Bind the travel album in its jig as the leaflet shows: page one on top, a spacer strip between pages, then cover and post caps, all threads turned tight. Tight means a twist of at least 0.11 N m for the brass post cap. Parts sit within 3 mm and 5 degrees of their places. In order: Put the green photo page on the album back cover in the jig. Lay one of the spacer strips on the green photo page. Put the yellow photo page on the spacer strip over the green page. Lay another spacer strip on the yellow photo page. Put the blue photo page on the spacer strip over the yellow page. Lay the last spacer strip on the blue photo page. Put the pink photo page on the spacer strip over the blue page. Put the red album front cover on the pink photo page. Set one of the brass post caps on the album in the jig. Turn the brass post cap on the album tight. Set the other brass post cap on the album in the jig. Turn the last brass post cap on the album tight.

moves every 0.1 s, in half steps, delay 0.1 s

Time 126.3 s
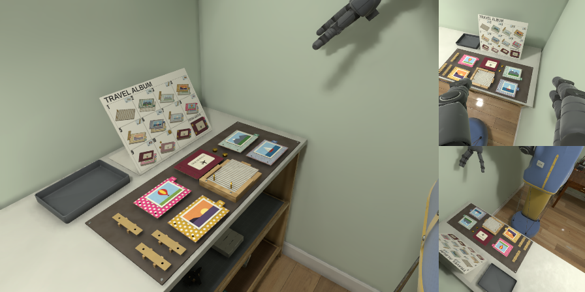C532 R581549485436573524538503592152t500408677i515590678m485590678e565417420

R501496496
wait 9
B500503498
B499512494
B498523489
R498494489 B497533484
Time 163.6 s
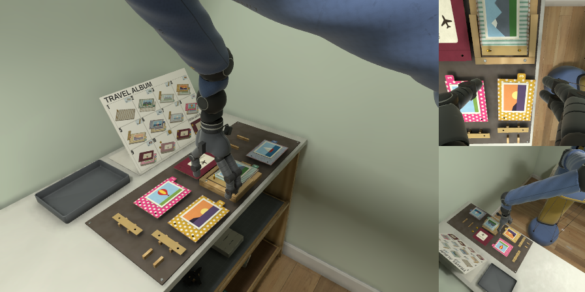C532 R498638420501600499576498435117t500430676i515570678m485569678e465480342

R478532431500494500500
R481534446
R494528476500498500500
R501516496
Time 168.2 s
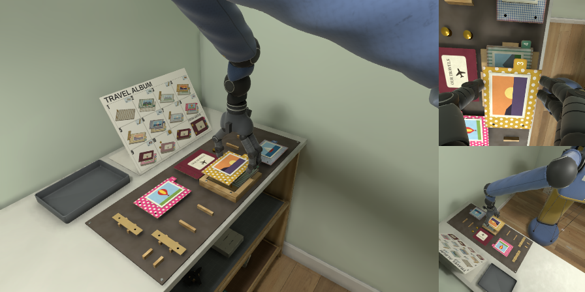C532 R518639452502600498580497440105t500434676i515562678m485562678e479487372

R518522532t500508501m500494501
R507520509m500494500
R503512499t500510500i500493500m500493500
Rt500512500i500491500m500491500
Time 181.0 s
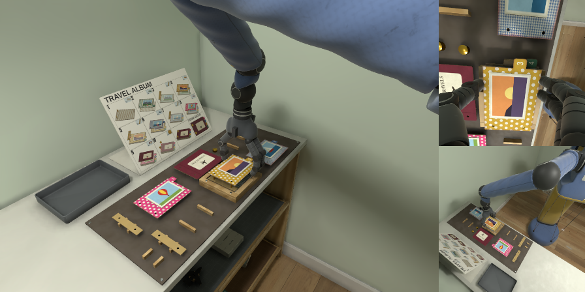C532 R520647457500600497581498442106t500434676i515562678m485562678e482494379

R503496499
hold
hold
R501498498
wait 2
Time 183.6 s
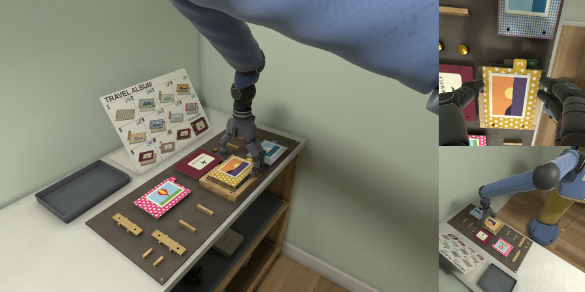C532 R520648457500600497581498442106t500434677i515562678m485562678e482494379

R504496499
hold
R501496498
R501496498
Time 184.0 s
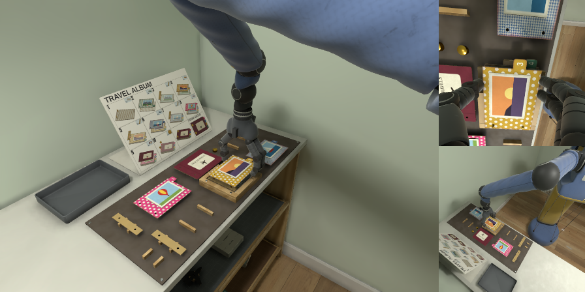C532 R521648457500600497581498442106t500434677i515562678m485562678e482494379

hold
hold
R503486499
R503476499
R501474498
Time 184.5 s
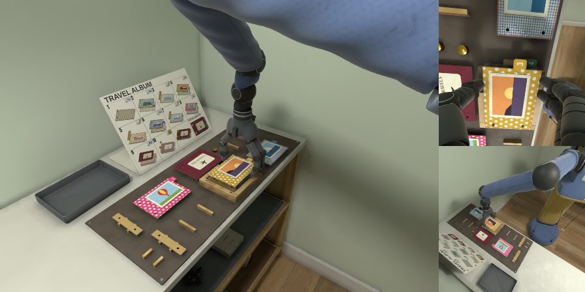C532 R521646457500600497581498442106t500434677i515562678m485562678e482493379

R501478498
hold
hold
hold
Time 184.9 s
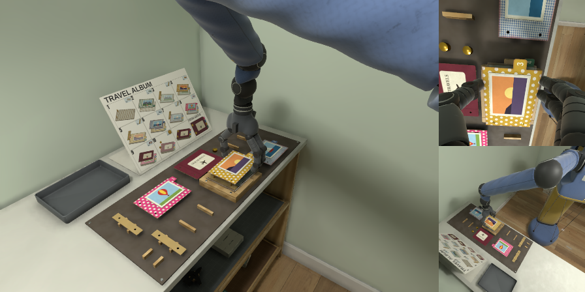C532 R520643457500600497581498442106t500434677i515562678m485562678e482491378

hold
R501500496
R501504496
R501508496
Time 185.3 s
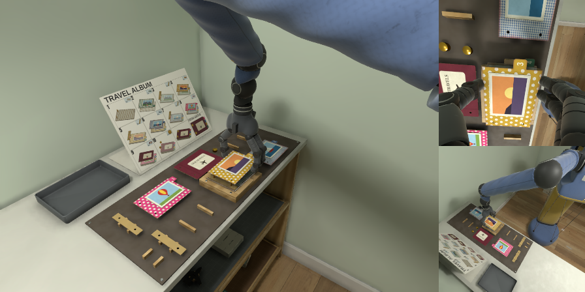C532 R520644457500600497581498442106t500434677i515562678m485562678e482492378

R499508497
R499506497
R501506496
R501506496
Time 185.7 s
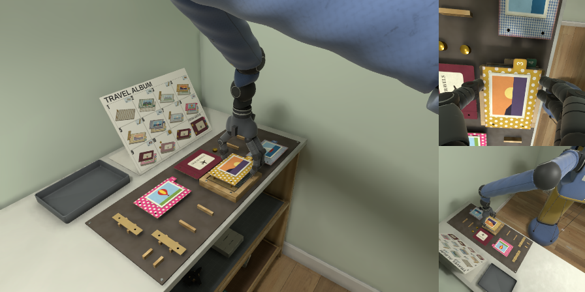C532 R520646457500600497581498442106t500434677i515562678m485562678e482494379

R501504498
R501502498
R503500497
hold
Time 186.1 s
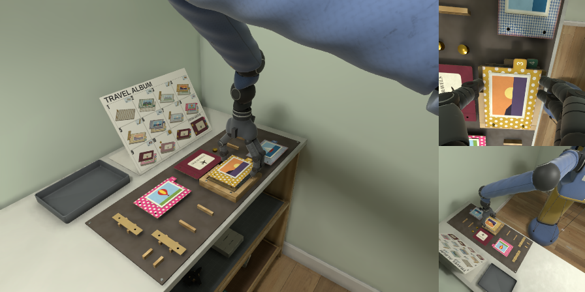C532 R520648457500600497581498442106t500434677i515562678m485562678e482495379

R501498496
hold
R501496498
hold
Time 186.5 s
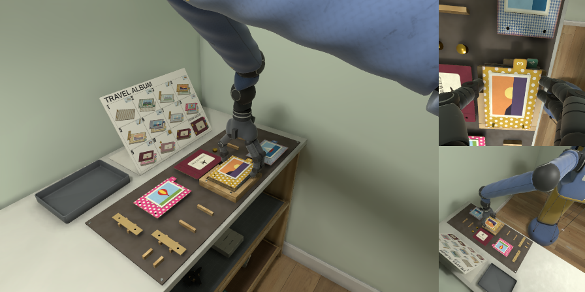C532 R520648457500600497581498442106t500434677i515562678m485562678e482495379

hold
R503502499t500504500i500497500m500497500
R501506498t500501500i500500501m500500501
R501504496t500499500i500501500m500502500
R501500498t500497500i500502500m500503500
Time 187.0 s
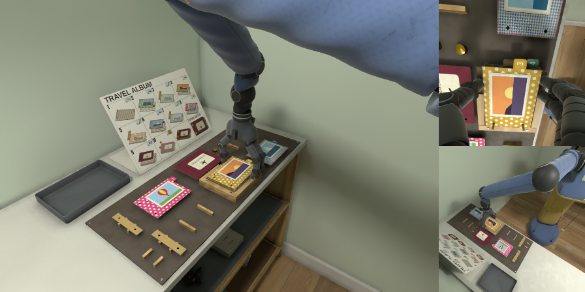C532 R520650457500600497581498442108t500433677i515564678m485564678e482496379

R501498498t500496500i500503500m500503500
Rt500495500i500506500m500505500
Rt500497500
Rt500499500
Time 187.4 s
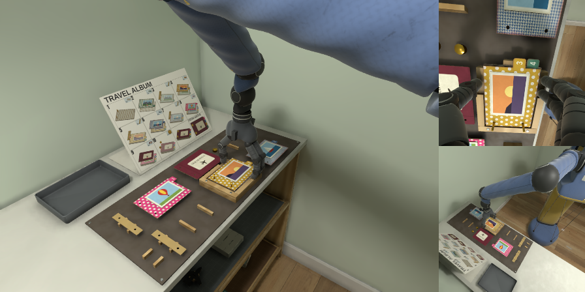C532 R520650457500600497581498442118t500428677i515569678m485568678e482496379

Ri500501500
Rt500501500
R501492498e507500509
R501472496e506484502
R496448492e501472492
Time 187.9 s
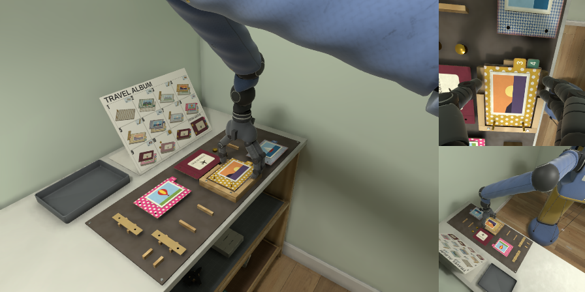C532 R520648457500600497581498442118t500429677i515570678m485569678e482494379

R471440473500502500500e487464470
R445448453e474462448
R424468439501504498500e463476436
R413488433501504498500e461488435
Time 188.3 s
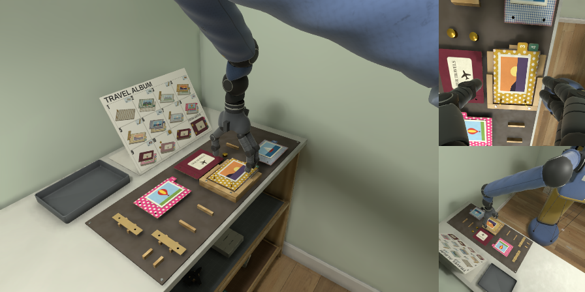C532 R509638449500600498580499440118t500429677i515570678m485569678e476485367

R411498428500504500500
R413498429500504500500
R414496431500504500500
R414494431500504500500
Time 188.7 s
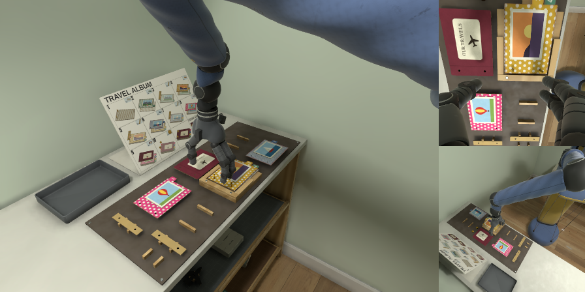C532 R489638434501600498578498437118t500429677i515570678m485569678e468482351

R411496428e478490441
R413496429500504500500
R415496429e470518430
R413498429500504500500e464536422
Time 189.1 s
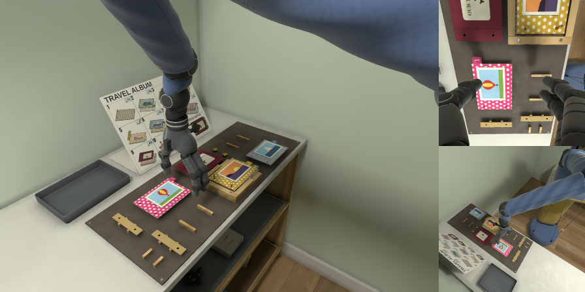C532 R469638419501600498576498435118t500429677i515570678m485569678e462481334

R413498429500504500500
R413496429500504500500
R414496431
R416498432499502502500
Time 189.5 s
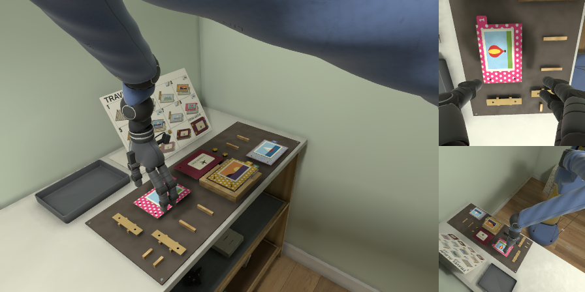C532 R450638404502600499574498433118t500429677i515570678m485569678e457483318

R426514440500504500500
R441530451e490526486
R468536472
R489530490
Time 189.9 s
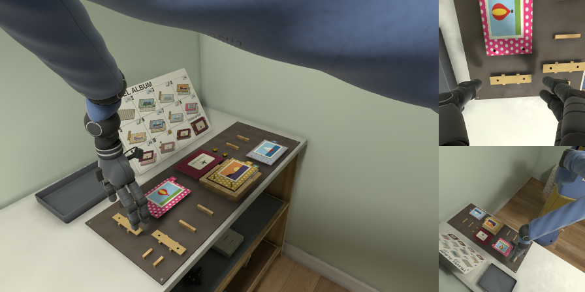C532 R436644394502600499573497432118t500429677i515570678m485569678e455486312

R501518498
hold
hold
hold
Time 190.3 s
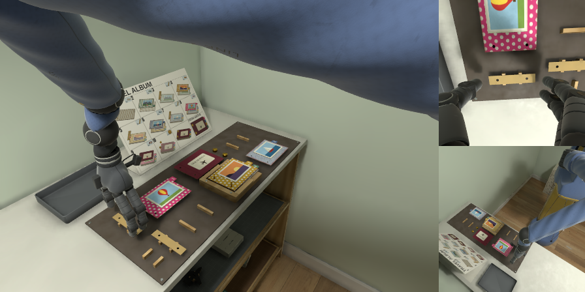C532 R436646394502600499573498432118t500429677i515570678m485569678e454488312

R498514493
R496534492
R498538493e489552502
R501528496e487554493
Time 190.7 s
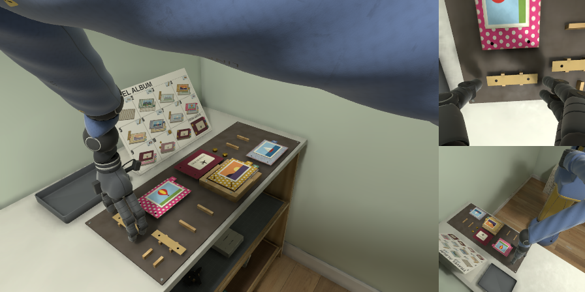C532 R436653394502600498573497432118t500429677i515570678m485569678e453494312

R503512497e492536497
Re497518503
R501496498
hold
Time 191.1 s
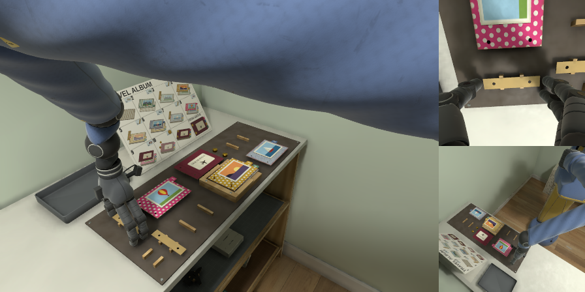C532 R436654393502600499573498432118t500429677i515570678m485569678e452497310

hold
hold
Rt500505500i500494500m500496500
hold
Rt500504500i500494500m500496500
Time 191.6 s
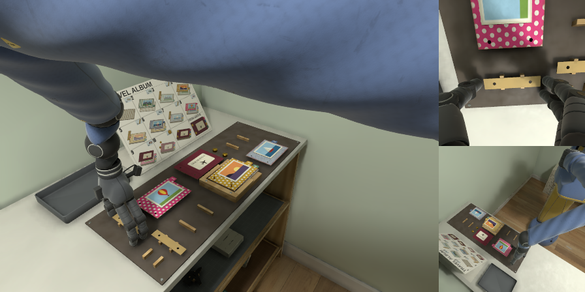C532 R436655394502600499573498432113t500431677i515567678m485567678e452497310

Rt500502500i500496500m500496500
Rt500502500m500496500
Rt500499500m500499500
Rt500503501i500495501m500498501
Rt500507501i500493501m500496501
R503484499t500508501i500493501m500495501
